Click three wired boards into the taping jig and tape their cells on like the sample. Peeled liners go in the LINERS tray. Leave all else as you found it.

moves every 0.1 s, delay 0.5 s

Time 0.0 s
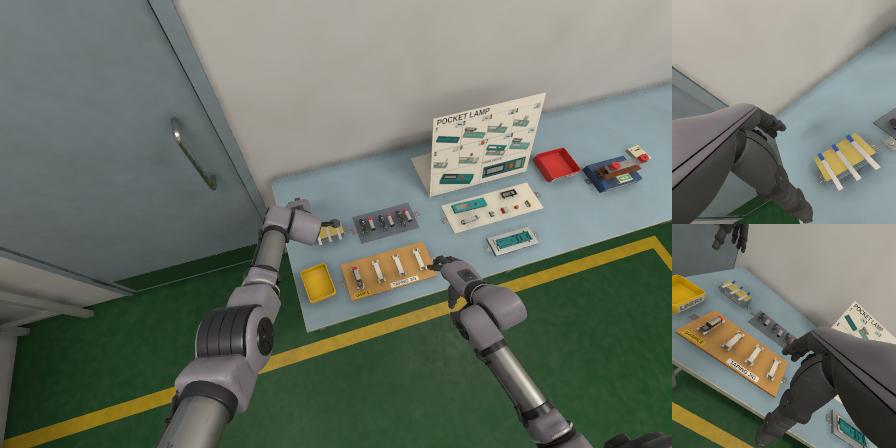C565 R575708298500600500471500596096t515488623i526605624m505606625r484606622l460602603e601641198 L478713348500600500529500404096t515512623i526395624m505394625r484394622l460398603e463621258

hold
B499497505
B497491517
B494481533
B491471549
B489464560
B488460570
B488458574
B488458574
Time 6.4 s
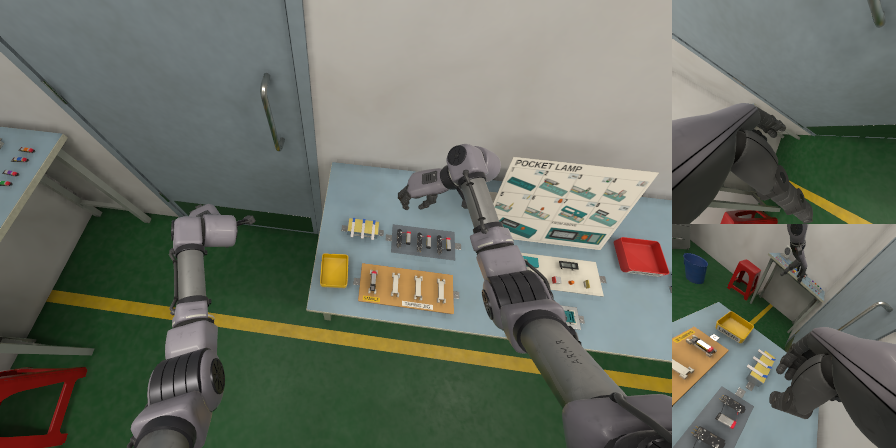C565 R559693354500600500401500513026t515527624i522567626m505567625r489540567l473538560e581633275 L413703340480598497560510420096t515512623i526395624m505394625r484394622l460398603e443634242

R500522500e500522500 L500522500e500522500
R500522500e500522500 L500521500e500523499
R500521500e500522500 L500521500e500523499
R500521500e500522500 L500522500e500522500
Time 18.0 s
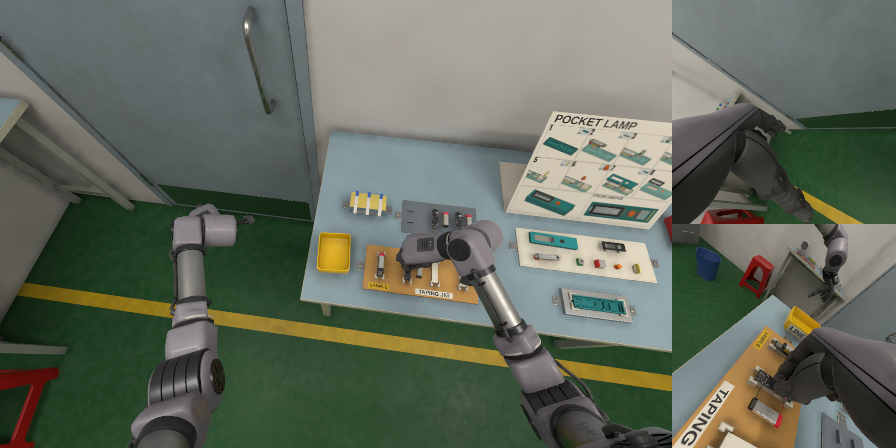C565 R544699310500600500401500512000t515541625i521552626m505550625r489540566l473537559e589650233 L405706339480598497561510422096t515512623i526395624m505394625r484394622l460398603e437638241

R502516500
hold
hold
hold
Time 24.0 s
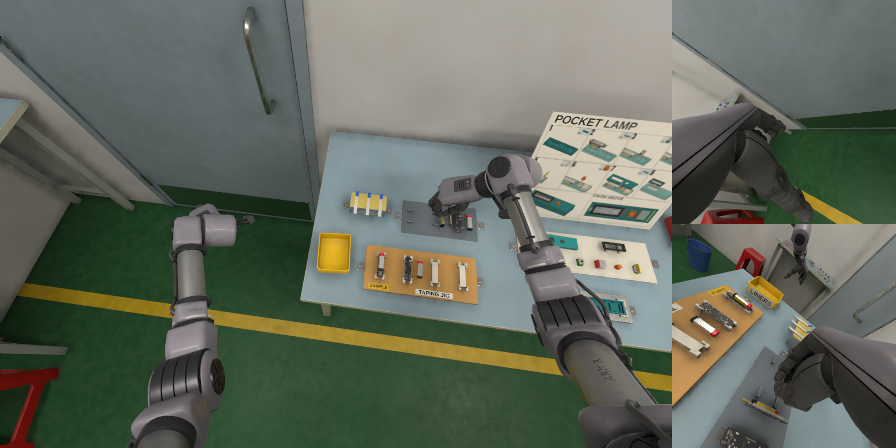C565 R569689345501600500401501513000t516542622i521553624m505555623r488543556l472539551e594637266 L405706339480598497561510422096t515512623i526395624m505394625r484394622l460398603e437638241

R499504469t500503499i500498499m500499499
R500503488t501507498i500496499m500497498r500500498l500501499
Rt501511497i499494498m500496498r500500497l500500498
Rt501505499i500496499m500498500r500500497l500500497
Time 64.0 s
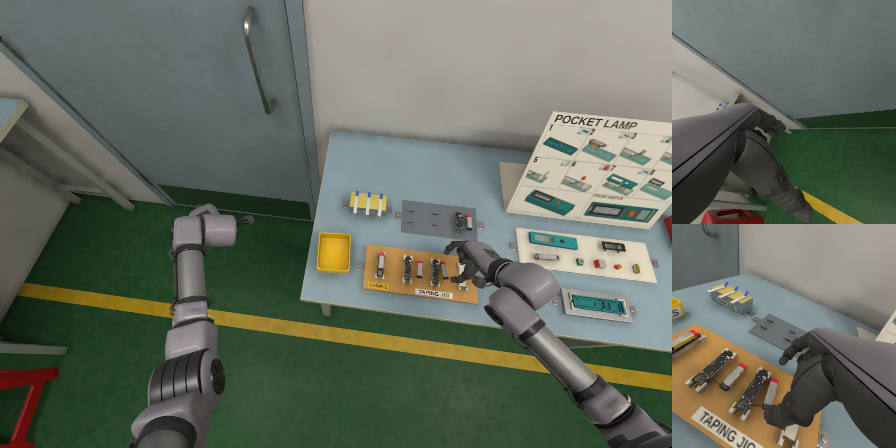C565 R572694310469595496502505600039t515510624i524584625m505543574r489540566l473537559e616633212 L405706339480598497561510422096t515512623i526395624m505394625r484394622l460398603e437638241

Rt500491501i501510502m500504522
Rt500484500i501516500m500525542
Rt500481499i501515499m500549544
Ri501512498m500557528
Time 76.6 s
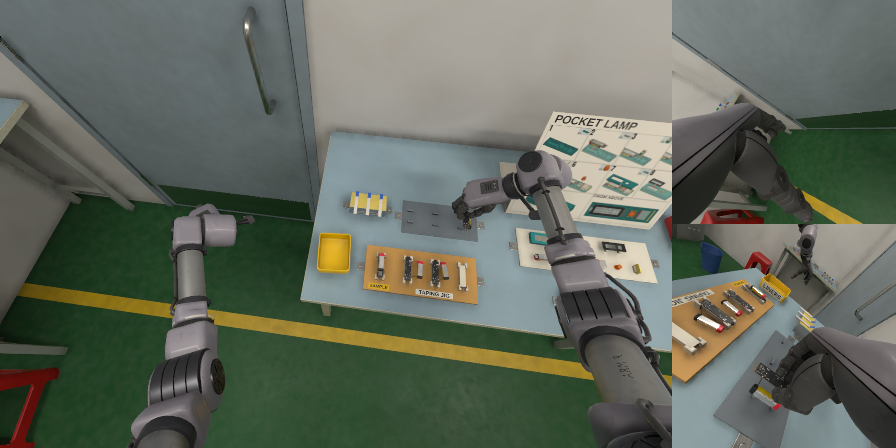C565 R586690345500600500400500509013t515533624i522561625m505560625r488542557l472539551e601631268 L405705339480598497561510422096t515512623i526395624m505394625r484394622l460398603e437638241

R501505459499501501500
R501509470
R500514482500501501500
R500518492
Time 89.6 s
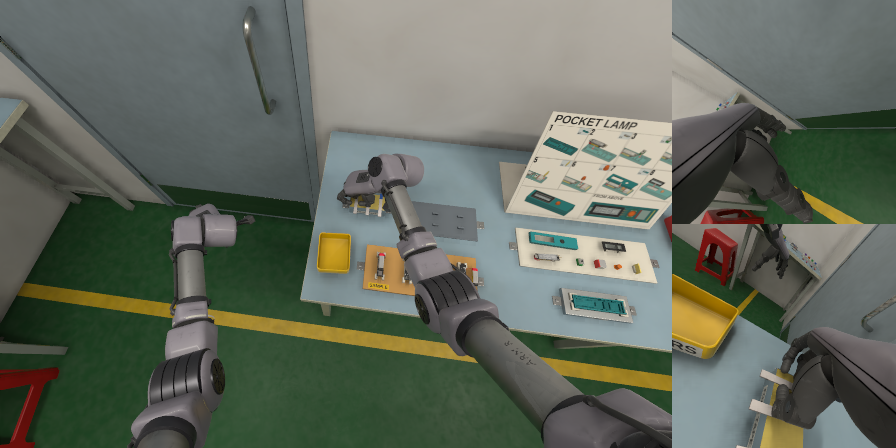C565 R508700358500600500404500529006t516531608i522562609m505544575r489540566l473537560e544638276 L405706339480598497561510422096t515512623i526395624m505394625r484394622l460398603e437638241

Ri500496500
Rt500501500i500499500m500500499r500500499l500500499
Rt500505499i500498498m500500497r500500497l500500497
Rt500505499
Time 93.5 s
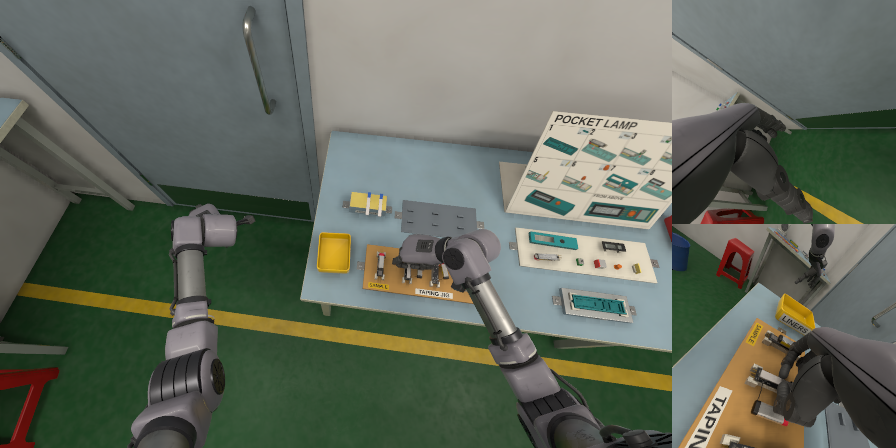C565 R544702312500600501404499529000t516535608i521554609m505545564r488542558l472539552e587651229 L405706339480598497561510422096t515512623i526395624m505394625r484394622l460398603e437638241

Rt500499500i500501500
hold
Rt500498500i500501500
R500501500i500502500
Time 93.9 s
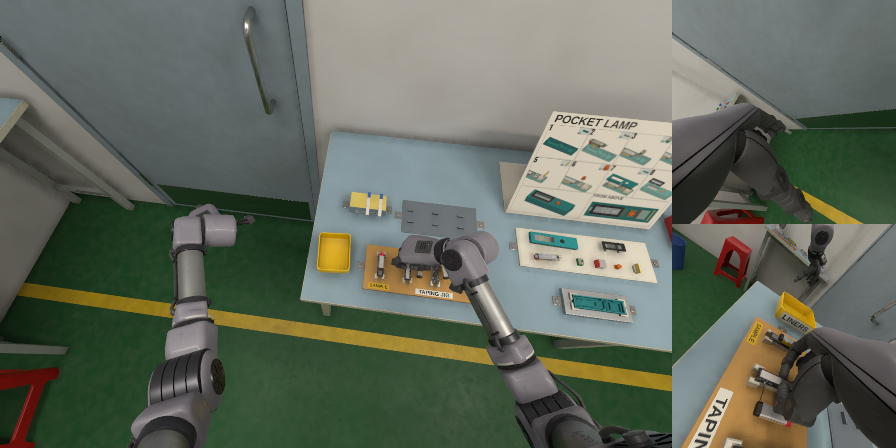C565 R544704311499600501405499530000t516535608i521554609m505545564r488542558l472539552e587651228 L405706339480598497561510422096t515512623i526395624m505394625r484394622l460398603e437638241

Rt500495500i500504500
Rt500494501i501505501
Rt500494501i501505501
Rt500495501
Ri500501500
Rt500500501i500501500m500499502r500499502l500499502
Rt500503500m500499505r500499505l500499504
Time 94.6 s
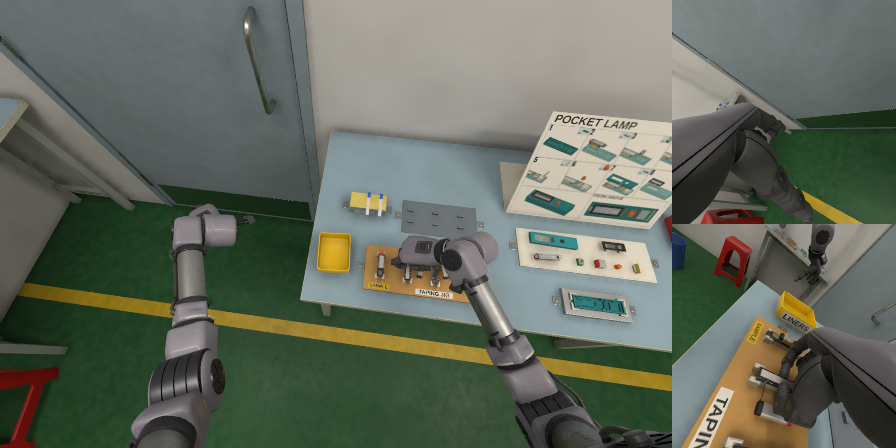C565 R544704311500600501405499530002t516534607i522556609m505545564r488542558l472539552e586652228 L405706339480598497561510422096t515512623i526395624m505394625r484394622l460398603e437638241

Rt500505500m500500506r500498506l500499505
Rm500500506r500499505l500499505
Rm500500505r500499504
R500497500r500500502
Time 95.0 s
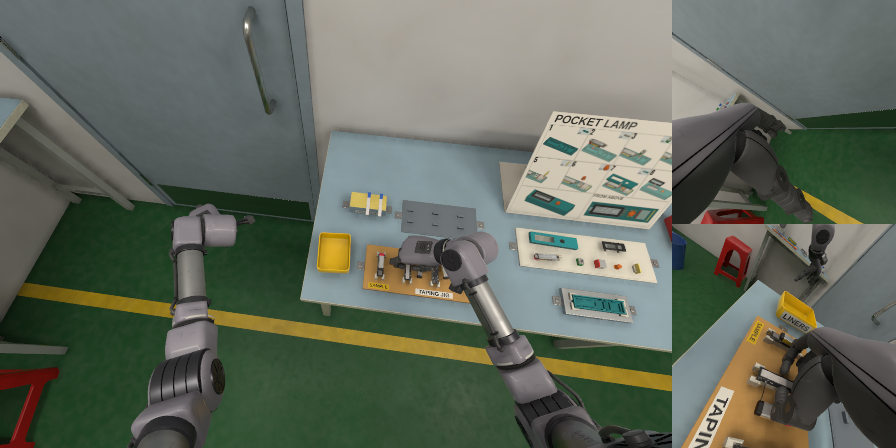C565 R544704311500600501405499530010t516527608i522560610m505545564r488542558l472539552e586652228 L405706339480598497561510422096t515512623i526395624m505394625r484394622l460398603e437638241

R500494499t500499500i500498500m500500502l500500501
R500495499i500495500r500500501
Ri500495500m500500501
Ri500494500
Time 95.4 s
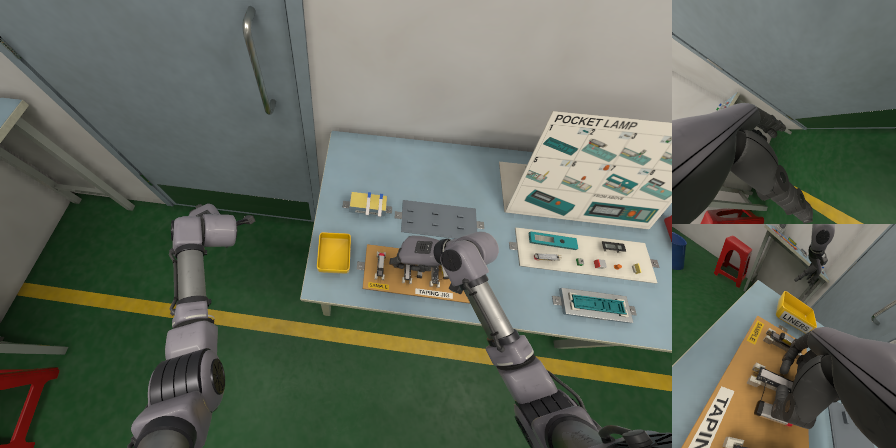C565 R544704311500600501405499530007t516531609i522561610m505544570r489540564l473538557e586652228 L405706339480598497561510422096t515512623i526395624m505394625r484394622l460398603e437638241

Ri500494500
Ri500494500
Rt500504499i500498498r500500499
Rt500507498i500497497m500500497r500500497l500500498
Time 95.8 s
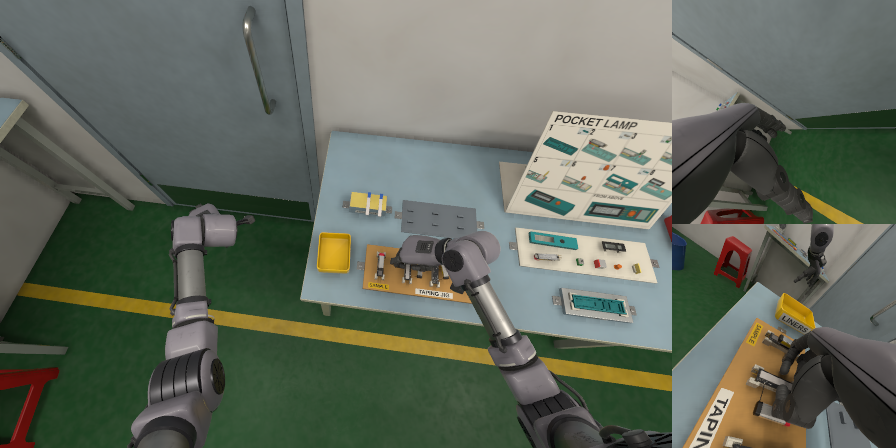C565 R544703311500600501405499530006t516531609i522559610m505544574r489540566l473538559e587651228 L405706339480598497561510422096t515512623i526395624m505394625r484394622l460398603e437638241

Rt500504500i500499500m500499500r500500499l500500501
R500503500t500505500m500500501r500500501l500500501
R500506500t500504501l500500501
R500507500t500505500
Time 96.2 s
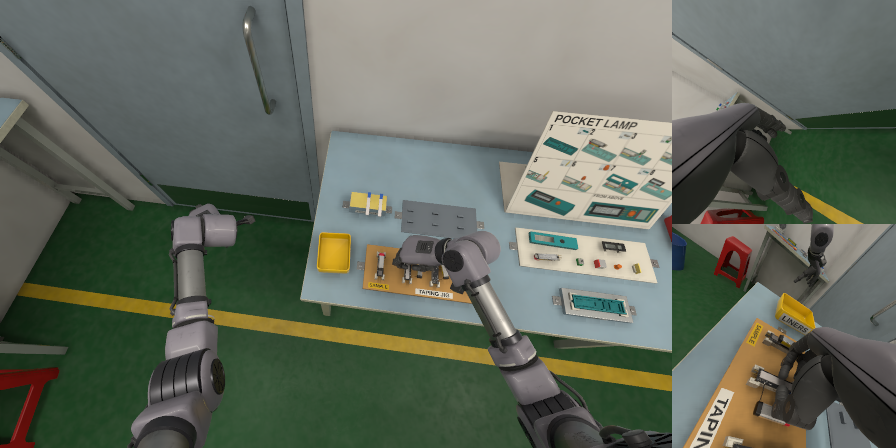C565 R544703311500600501405499530003t516530609i521552610m505544574r489540566l473538559e587651228 L405706339480598497561510422096t515512623i526395624m505394625r484394622l460398603e437638241

R500507500t500501500i500499500
R499508500t500503499i500497499m500500497r500500498l500500498
Ri500497499r500500497l500500497
Rm500500497
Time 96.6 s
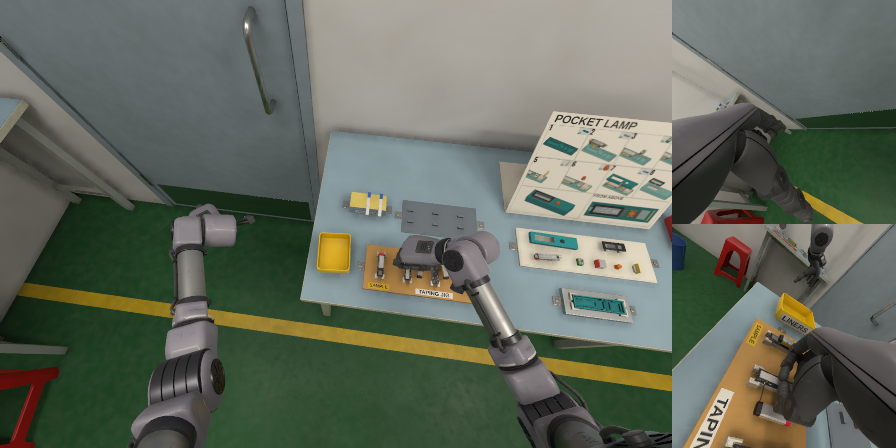C565 R544703311500600501405499530000t516536608i521550609m505543574r489540565l473538559e587651228 L405706339480598497561510422096t515512623i526395624m505394625r484394622l460398603e437638241

Rm500500497r500500497l500500498
Rm500500497r500500497l500500498
hold
R499505499m500500498r500500498l500500498
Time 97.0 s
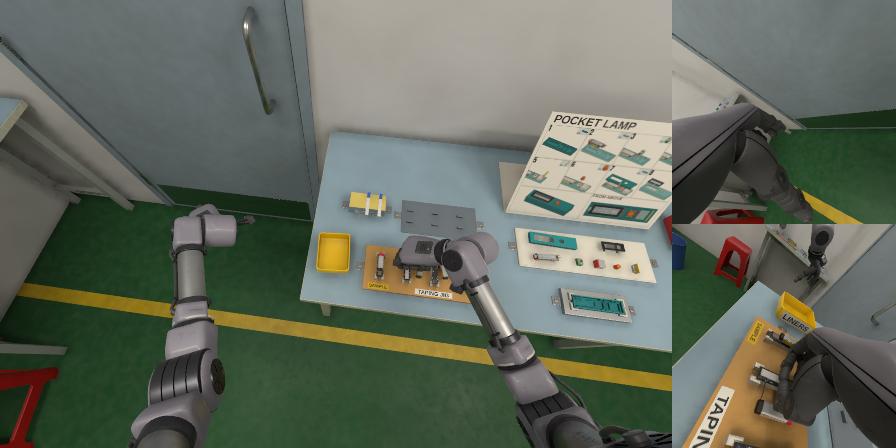C565 R544704311499600501405499530000t516536607i521548608m505544574r489540566l473538559e587651228 L405706339480598497561510422096t515512623i526395624m505394625r484394622l460398603e437638241

R499499499t499502501i500503501m500499500r500501500l500501500
R499491499t499497501i501510502m500500503r500500503l500500503
R498479502t499494501i501514502m500500506r500500506l500500505
R497472506t500494501
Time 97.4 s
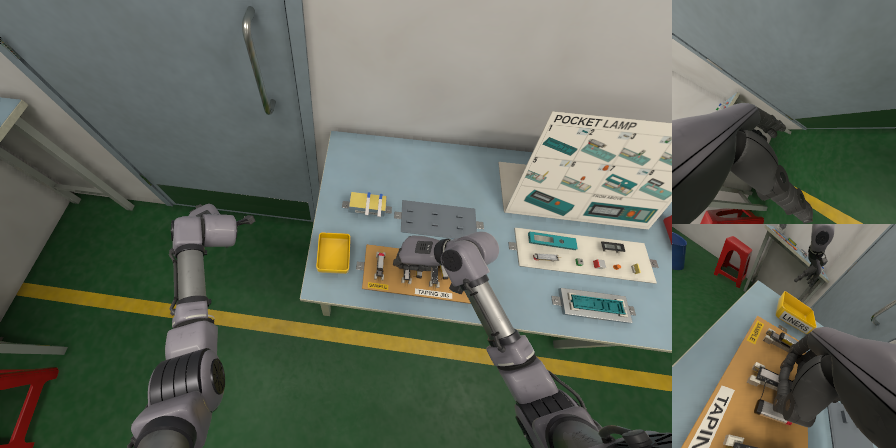C565 R544704311499600501405499530000t517536606i521547607m505544569r489540561l473538556e587651228 L405706339480598497561510422096t515512623i526395624m505394625r484394622l460398603e437638241

R493477516
R487486525i500502500
R483495532
R482499533
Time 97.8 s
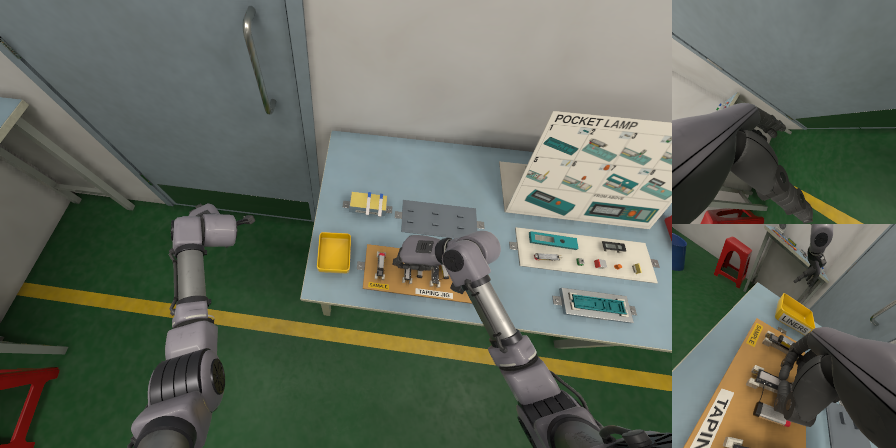C565 R544701311499600501405499530000t516536608i521553609m505543570r489540562l473538556e587651228 L405705339480598497561510422096t515512623i526395624m505394625r484394622l460398603e437638241

R483500533499499499500
R483500533
R482500534
R482500533
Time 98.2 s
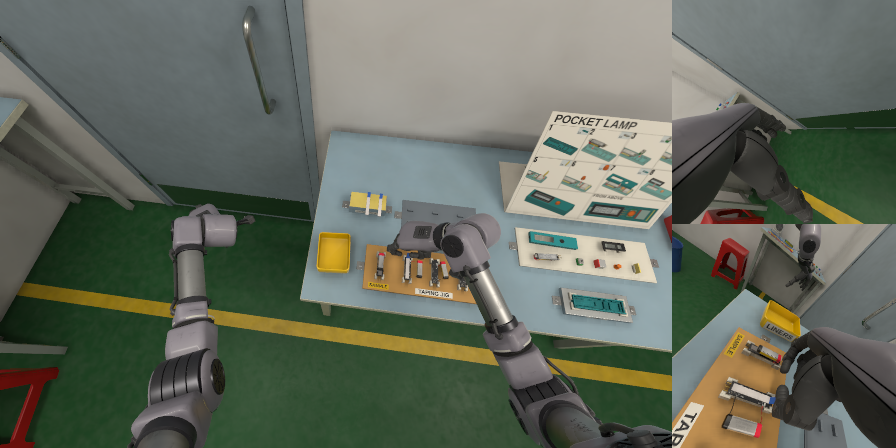C565 R540693319499600501405499530007t516531609i522562610m505544574r489540566l473538559e585652234 L405706339480598497561510422096t515512623i526395624m505394625r484394622l460398603e437638241

R483500532
R483500533
R483501533
R483500532
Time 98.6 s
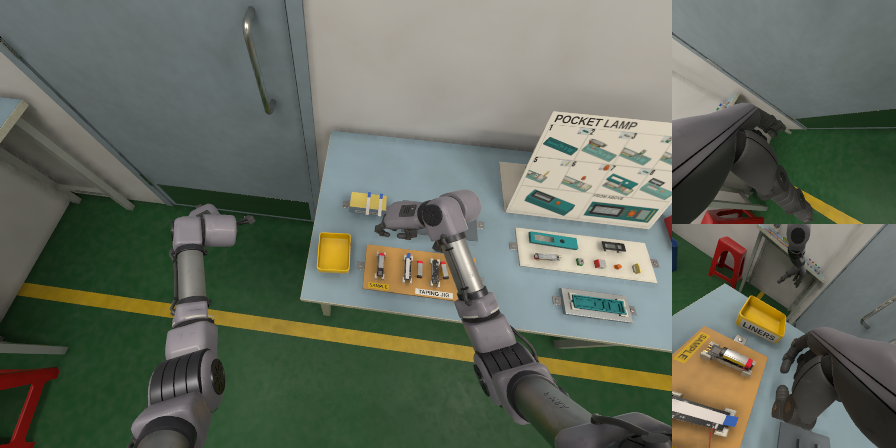C565 R533693332500600499404500529007t516530609i522562610m505544574r489540566l473538559e572652248 L405706339480598497561510422096t515512623i526395624m505394625r484394622l460398603e437638241

R484500530501499500500
R485500528
R489500521
R493500514500500500500
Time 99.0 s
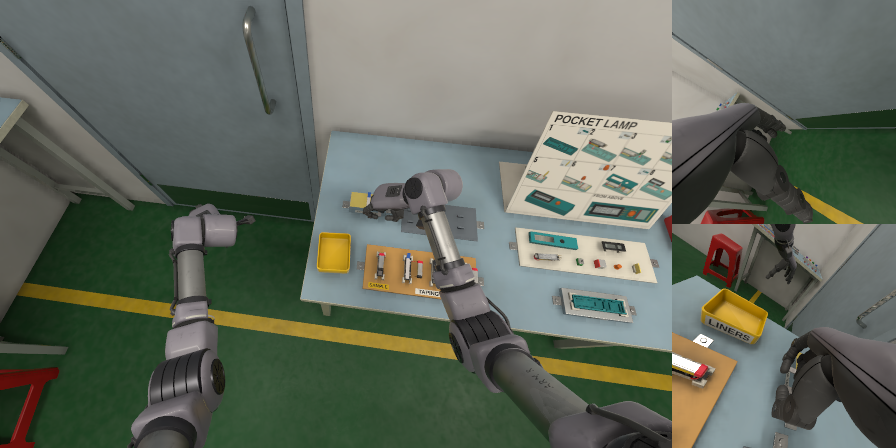C565 R525694346500600499404500529007t516530609i522562610m505544574r489540566l473538559e561648261 L405706339480598497561510422096t515512623i526395624m505394625r484394622l460398603e437638241

R497500506
R499500502
hold
hold
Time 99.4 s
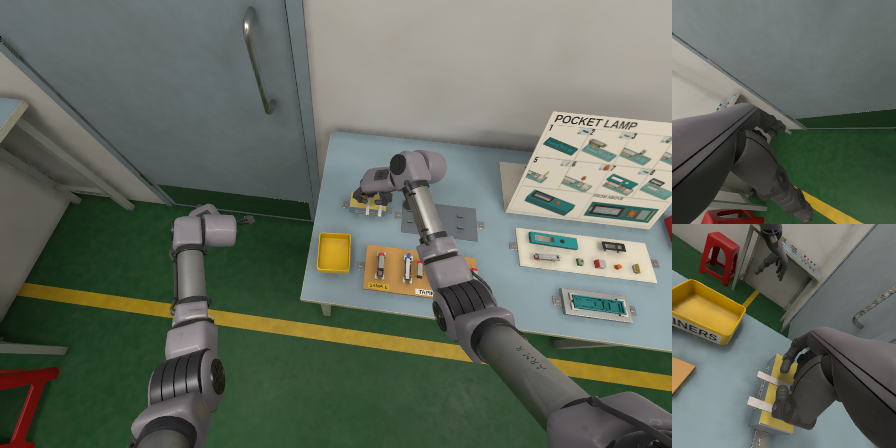C565 R519694358500600500404500528007t516531609i522562610m505544574r489540566l473538559e553641273 L405706339480598497561510422096t515512623i526395624m505394625r484394622l460398603e437638241

hold
R501505496
R501510492500501500500
R501512490
R500511493
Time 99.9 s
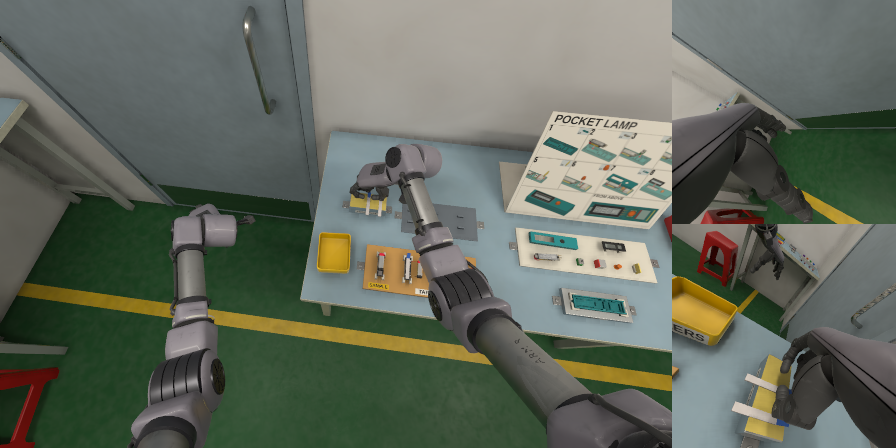C565 R517694360500600500404500528007t516531609i522562610m505544574r489540566l473538559e550638277 L405706339480598497561510422096t515512623i526395624m505394625r484394622l460398603e437638241

R500509497
R500508500
R500505500
hold
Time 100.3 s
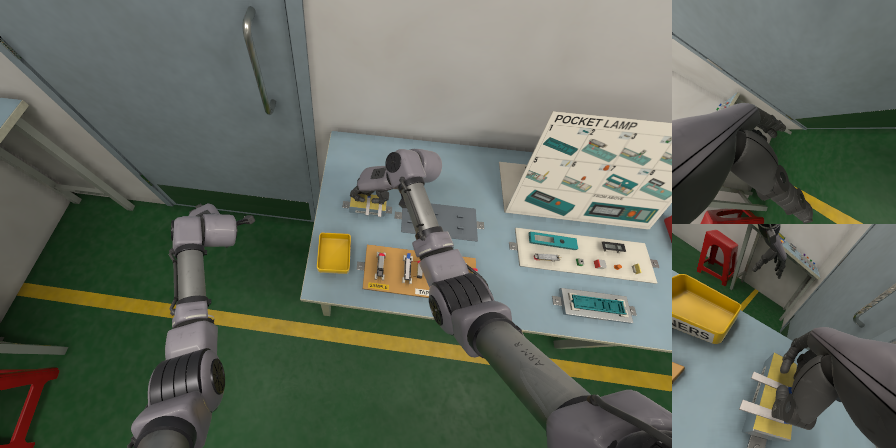C565 R518696358500600500404500529007t516531609i522562610m505544574r489540566l473538559e551639275 L405706339480598497561510422096t515512623i526395624m505394625r484394622l460398603e437638241

Rt500502500i500499500
Rt500505500i500496500
hold
Ri500496501
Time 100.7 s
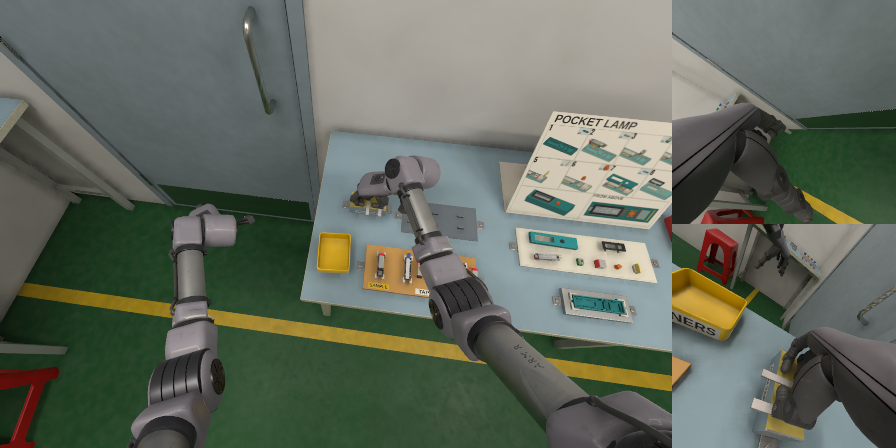C565 R518700357500600500404500529007t516531608i522562609m505544574r489540566l473538559e551641274 L405706339480598497561510422096t515512623i526395624m505394625r484394622l460398603e437638241

Rt500502501i500496501
Ri500496501
Rt499497500i499495500
Ri499495500
Rt500501499i500499499
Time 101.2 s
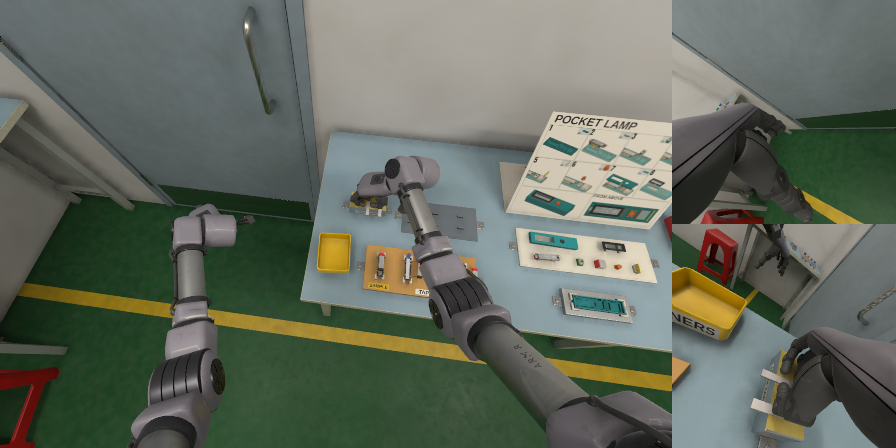C565 R518700357500600500404500529002t516535608i522559609m505544574r489540566l473538559e551641274 L405706339480598497561510422096t515512623i526395624m505394625r484394622l460398603e437638241

Rt501505499i500498498m500500497r500500497l500500498
hold
Rt500504499i500496498m500500497r500500497l500500497
Rm500500497r500500497
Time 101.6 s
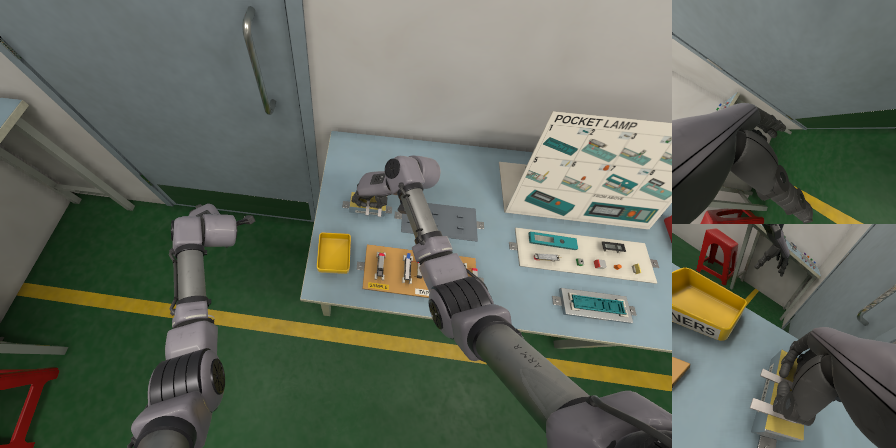C565 R518700357500600500404500529000t516536608i522555610m505544574r489540566l473538559e551641274 L405706339480598497561510422096t515512623i526395624m505394625r484394622l460398603e437638241

Rm500500497r500500497l500500498
Rm500500497r500500497l500500498
R501501499
R501498499m500500497r500501498l500500498
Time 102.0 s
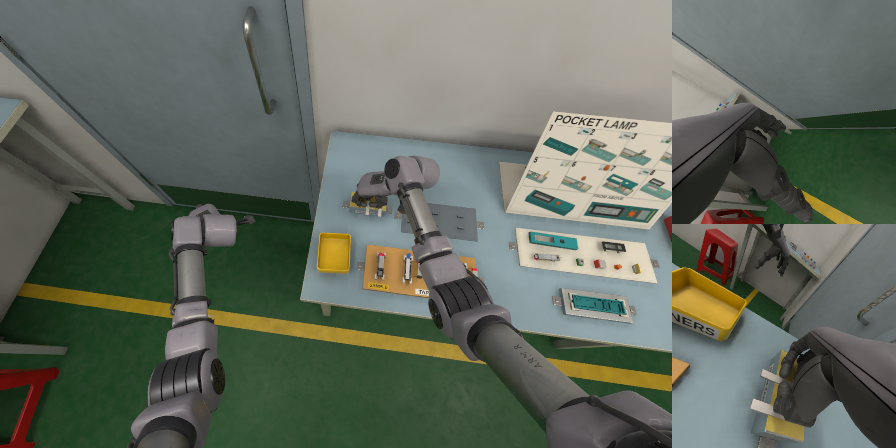C565 R518700357500600500404500529000t516536608i522555609m505544572r489540564l473538558e551640274 L405706339480598497561510422096t515512623i526395624m505394625r484394622l460398603e437638241

R501494499
R501488499
R503486497m500501498r500501498l500501499
R511489488
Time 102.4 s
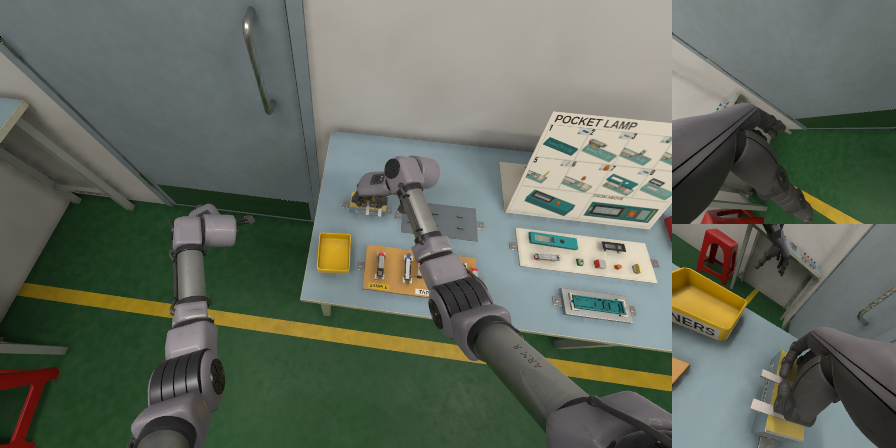C565 R518700357500600500404500529000t516536608i522555609m505544568r489540560l473538555e551640274 L405706339480598497561510422096t515512623i526395624m505394625r484394622l460398603e437638241

R520495478
R529499468
R533501463500500500500
R536501460
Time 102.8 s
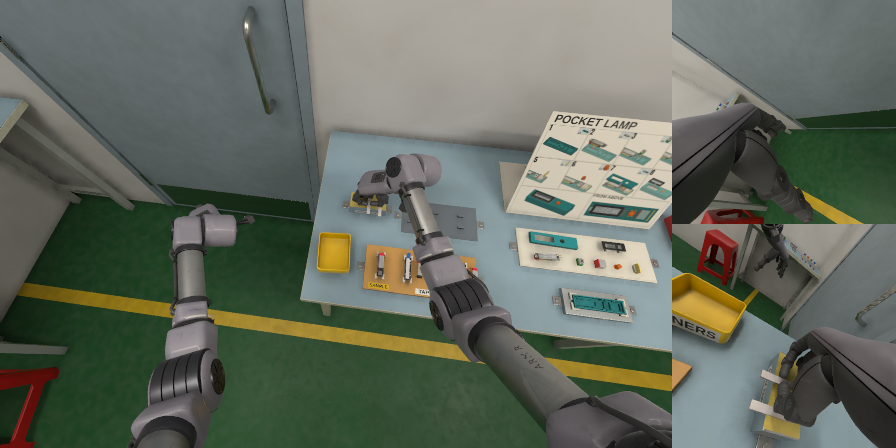C565 R518696357500600500404500529000t515535608i522554609m505544566r488541559l473538553e551641273 L405706339480598497561510422096t515512623i526395624m505394625r484394622l460398603e437638241

R537501460
R537501460
R537501460
R537501460
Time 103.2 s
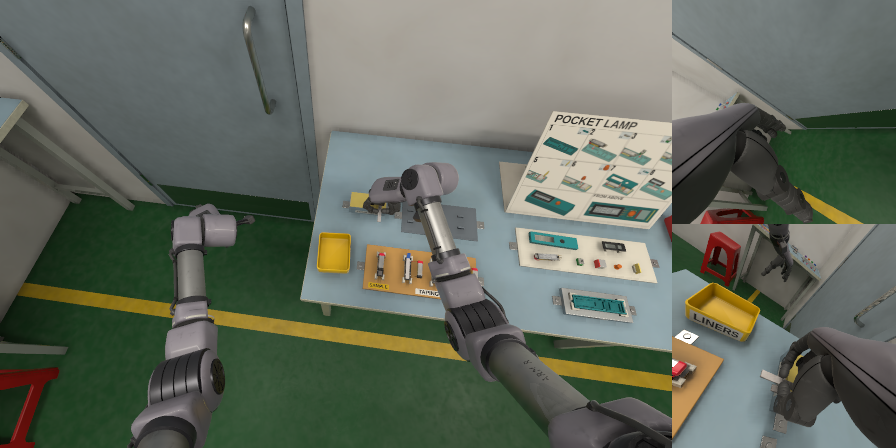C565 R527694347500600500404500529000t515535608i522554609m505545564r488542557l473539553e559646265 L405706339480598497561510422096t515512623i526395624m505394625r484394622l460398603e437638241

R536502461
R534502462
R531503466
R524510474
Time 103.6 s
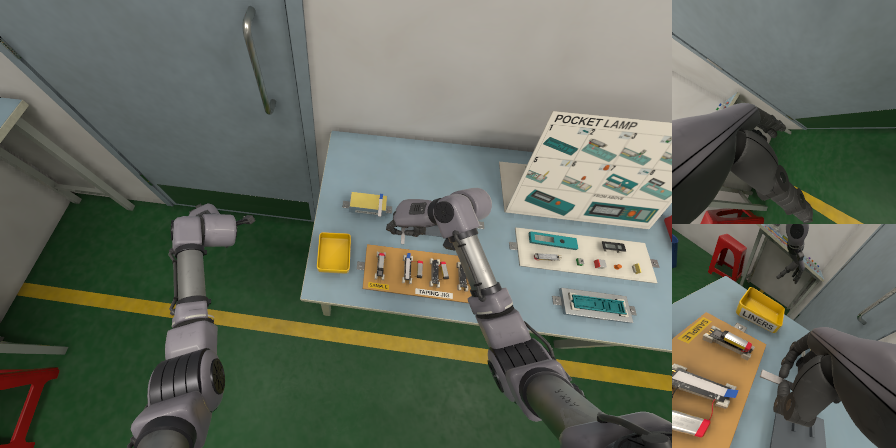C565 R542694331500600501404500529000t515535608i522554609m505545564r488542557l473539553e578650249 L405706339480598497561510422096t515512623i526395624m505394625r484394622l460398603e437638241

R515517484
R506518493
R502514497
R500508500
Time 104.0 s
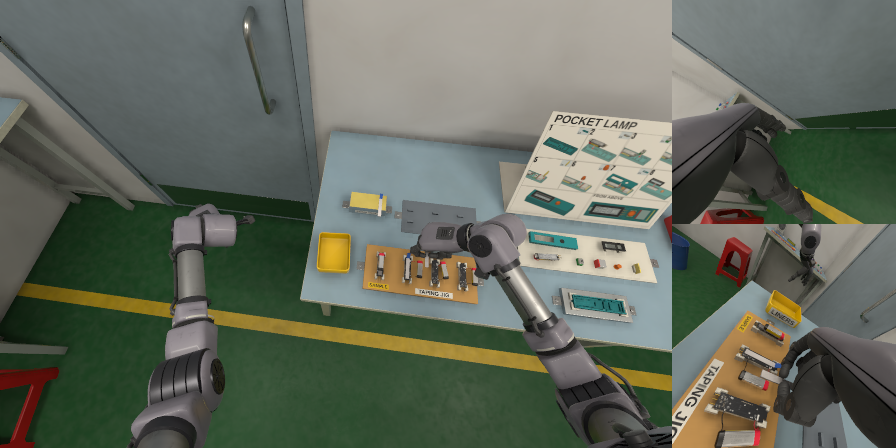C565 R557695315500600500404500529000t515535608i522554609m505545564r488542557l473539553e601644235 L405706339480598497561510422096t515512623i526395624m505394625r484394622l460398603e437638241

R500503500
hold
hold
hold
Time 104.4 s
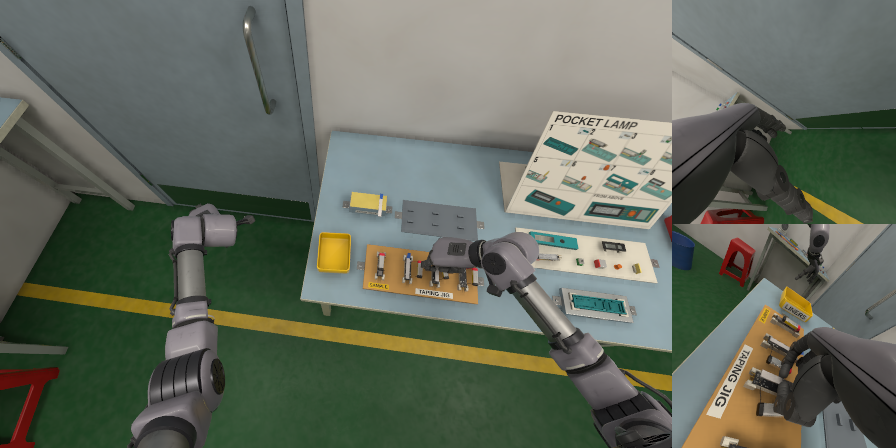C565 R562701309500600500404500529000t515535608i522554609m505545564r488542557l473539553e611638229 L405706339480598497561510422096t515512623i526395624m505394625r484394622l460398603e437638241

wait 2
R501502501500501500500
R501504501500502500500
R501505501500502500500
R500504500i500497499l500501499
Rt500501500i500499500l500501500
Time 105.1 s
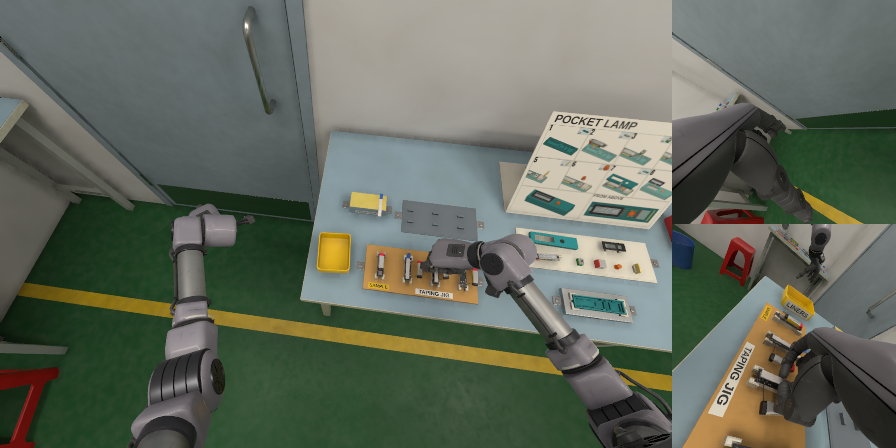C565 R562702309500600500404500529000t515535608i522554609m505545564r488542557l473539553e609639228 L405706339480598497561510422096t515512623i526395624m505394625r484394622l460398603e437638241

Rt500499500i500501500l500499500
Rl500499501
Rt500498500i500502500
Ri500502500
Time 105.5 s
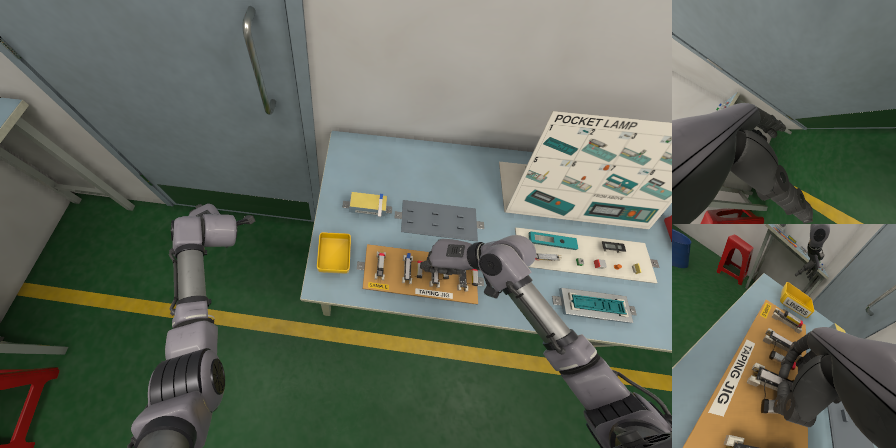C565 R563704309500600500405500531000t515535608i522554609m505545564r488542557l473539553e609640228 L405706339480598497561510422096t515512623i526395624m505394625r484394622l460398603e437638241

Rt500496500i500504500
Rt500495500i500504500
Rt500495500
Rt500496501
Rt500500501
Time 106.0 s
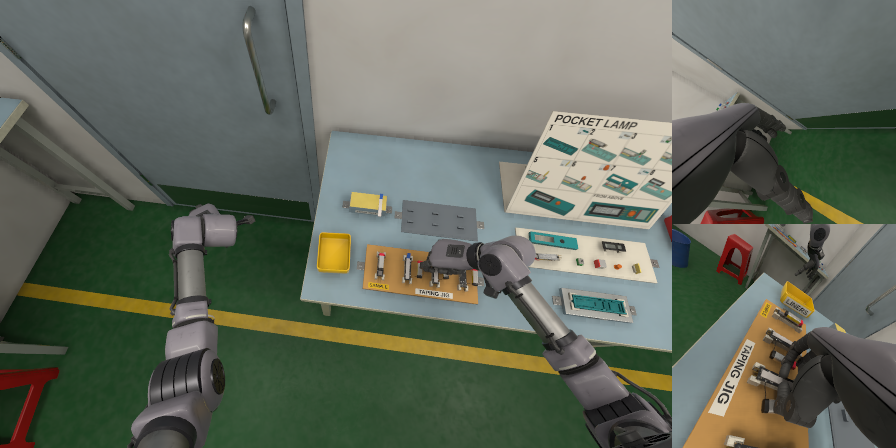C565 R563704309500600500405500531000t515535608i522555609m505545564r488542557l473539553e609640228 L405706339480598497561510422096t515512623i526395624m505394625r484394622l460398603e437638241

Rt500503500i500501500m500499504r500499504l500499503
Rt500503500m500499507r500499505l500499504
Ri500501500m500499507r500499505l500499505
Rm500500506r500499505
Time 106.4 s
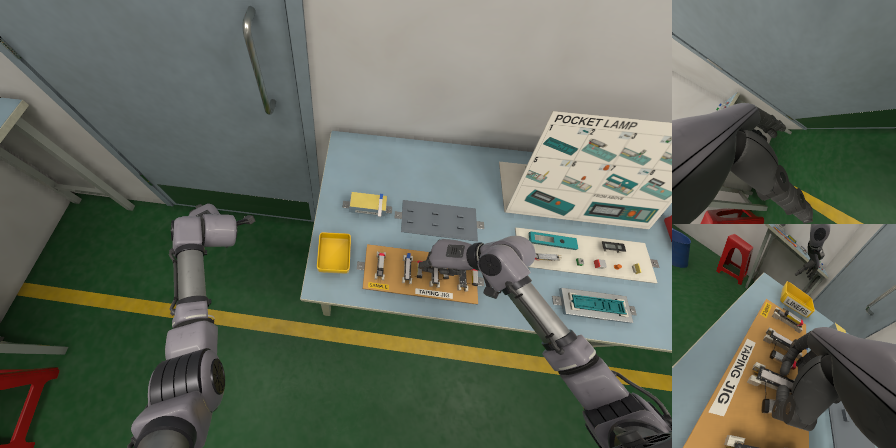C565 R563704309500600500405500531007t515530608i522559609m505545564r488542557l473539553e608640228 L405706339480598497561510422096t515512623i526395624m505394625r484394622l460398603e437638241

Rr500499504l500500502
R500497500
R500494500t500501500i500499500m500500501r500500502l500500501
Rt500505500i500496500r500500501
R500498500
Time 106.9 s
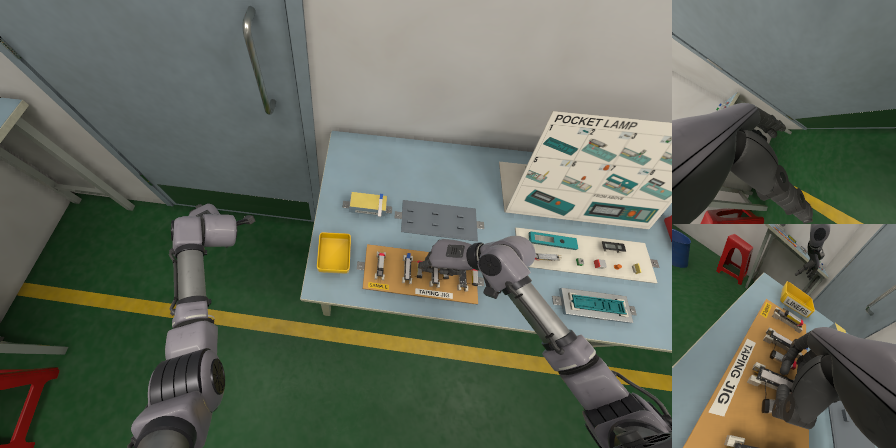C565 R563704309500600500405500531005t515532608i522560609m505543570r489541561l473537557e608640228 L405706339480598497561510422096t515512623i526395624m505394625r484394622l460398603e437638241

Rt500504500i500496500
Rt500503500i500496500
Rt500503500i500496500
Rt500503500i500495500
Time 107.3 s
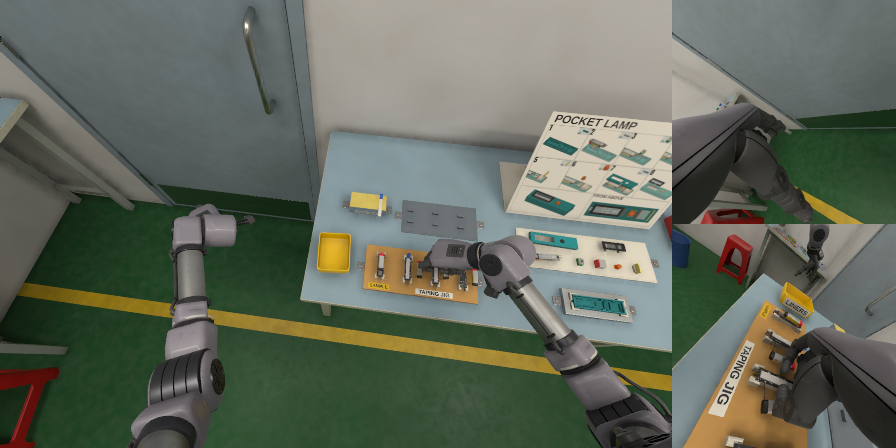C565 R563703309500600500405500531005t515532608i522560609m505544574r489540566l473537559e609640228 L405706339480598497561510422096t515512623i526395624m505394625r484394622l460398603e437638241

Rt500503500i500496500
R500501500t500504500
R500503500t500500499i500499500
R500506500t501503498i500497498m500500499r500500499l500500499
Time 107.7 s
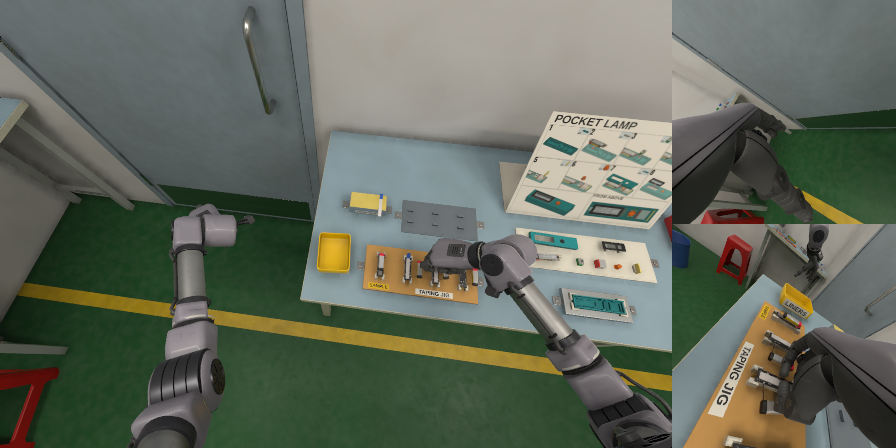C565 R563702309500600500405500531000t516537608i522555609m505544574r489540566l473537560e610639228 L405706339480598497561510422096t515512623i526395624m505394625r484394622l460398603e437638241

R500507500m500500497r500500497l500500498
R500507500t501504499i500496498l500500497
R500507499m500500497r500500497
Rm500500497r500500497l500500498
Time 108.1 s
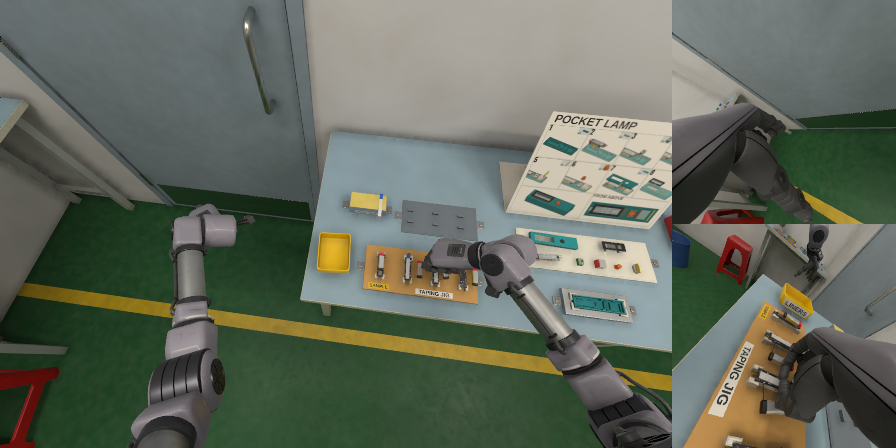C565 R563703309500600500405500531000t515540609i521551610m505544574r489540566l473537560e610639228 L405706339480598497561510422096t515512623i526395624m505394625r484394622l460398603e437638241

Rm500500497l500500498
Rm500500497r500500497l500500498
hold
Rm500500497r500501498l500501498
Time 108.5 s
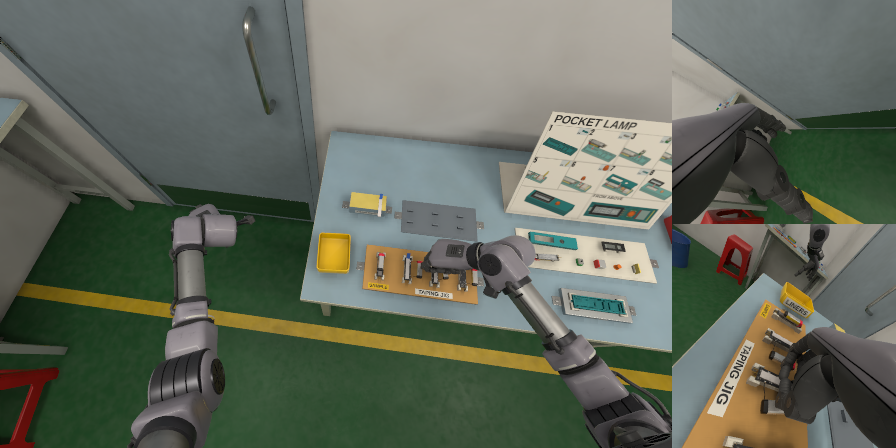C565 R563704309500600500405500531000t516540607i521550608m505544572r489540564l473537558e608640228 L405706339480598497561510422096t515512623i526395624m505394625r484394622l460398603e437638241

R501505499
R501498499t500501500i500500501m500500501r500500501l500500501
R500490499t500495501i501507501m500500505r500499505l500499504
R498478503t500491502i501511501m500499507r500499506l500499505
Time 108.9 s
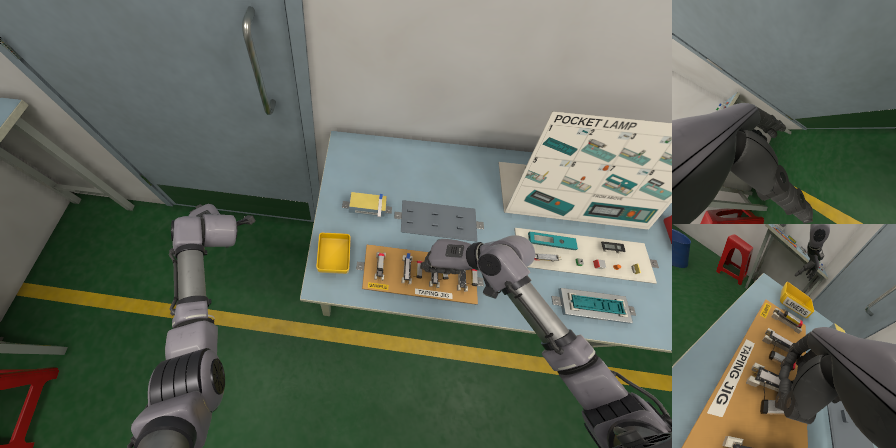C565 R562704309500600500405500531000t516540607i521550608m505544568r489540560l473537555e608640228 L405706339480598497561510422096t515512623i526395624m505394625r484394622l460398603e437638241

R495470508t500491501i501511500m500500506r500500506l500500504
R488477519m500500504
R481488527
R476497532l500500501
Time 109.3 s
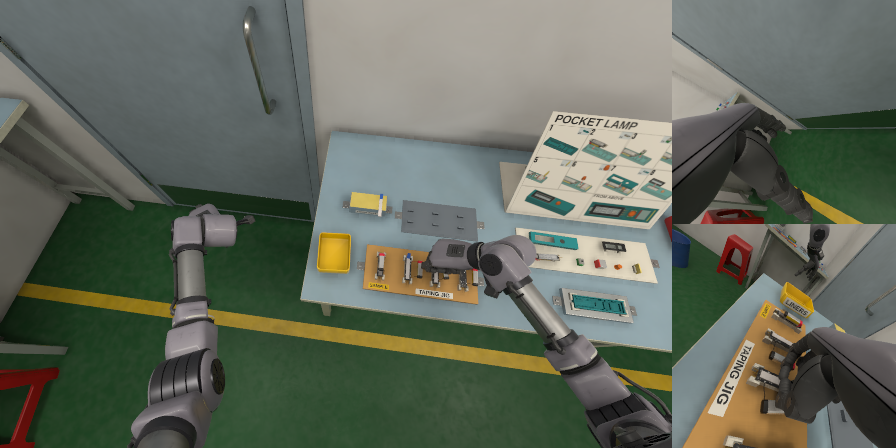C565 R563703309500600500405500531000t515540607i521551609m505544567r489541559l473538554e609640228 L405706339480598497561510422096t515512623i526395624m505394625r484394622l460398603e437638241

R476499534
R478501533500499500500
R477500533
R476500534
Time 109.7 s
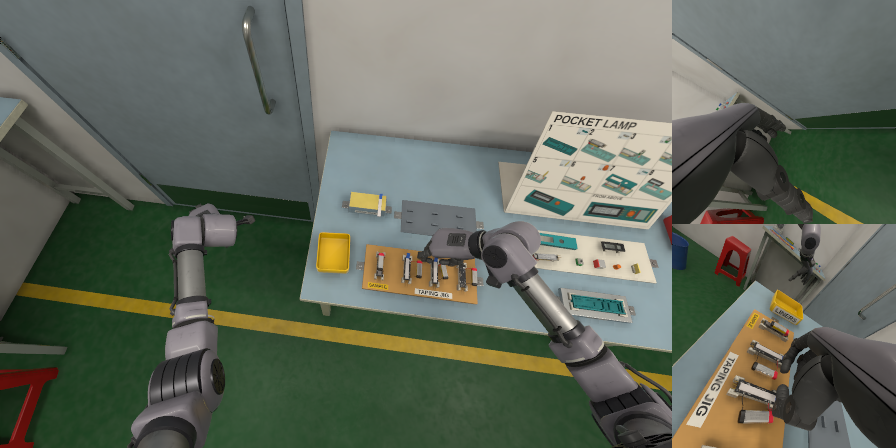C565 R560694314500600500405500531007t515531608i522562609m505543574r489540566l473537559e611638232 L405706339480598497561510422096t515512623i526395624m505394625r484394622l460398603e437638241

R476500533
R477501532
R478501532
R477500534500499500500
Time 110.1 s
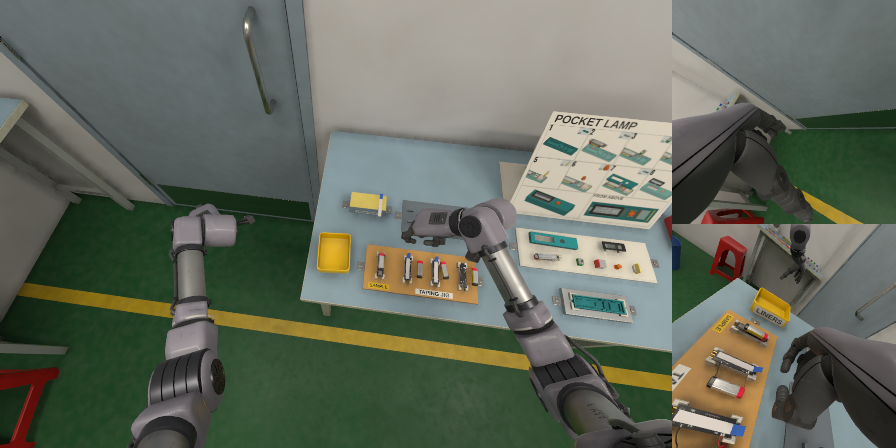C565 R550693327500600500405500531008t515530608i522563609m505543574r489540566l473537560e593647243 L405706339480598497561510422096t515512623i526395624m505394625r484394622l460398603e437638241

R477500533
R479500531
R481500528
R485500522
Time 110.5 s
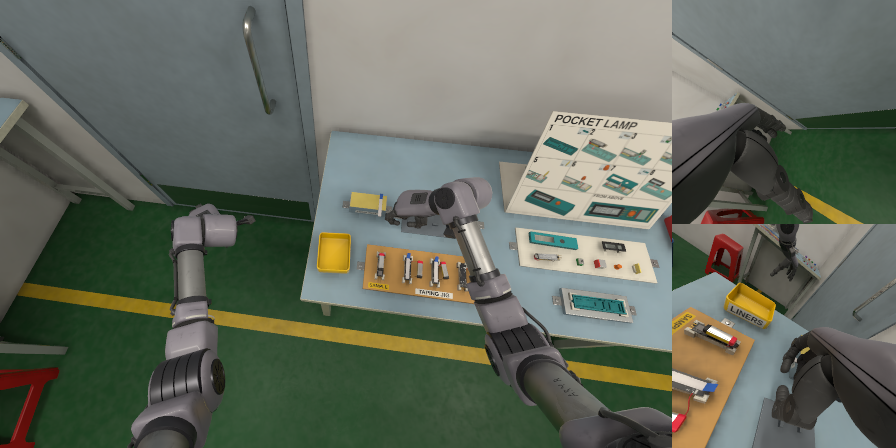C565 R540694341500600500405500530008t515530608i522563609m505543574r489540566l473537560e577648255 L405706339480598497561510422096t515512623i526395624m505394625r484394622l460398603e437638241

R489500515
R495500507
hold
hold
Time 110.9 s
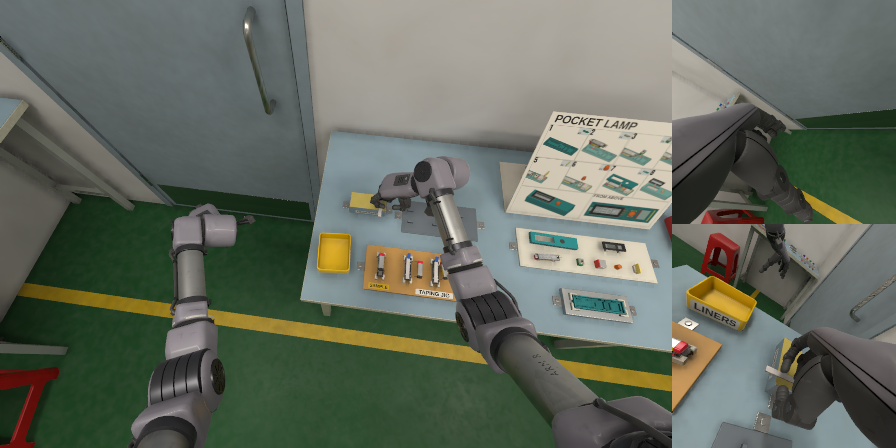C565 R531694354500600499404500530008t515530608i522563609m505543574r489540566l473537560e564644269 L405706339480598497561510422096t515512623i526395624m505394625r484394622l460398603e437638241

hold
hold
R500505496
R499510492501499500500
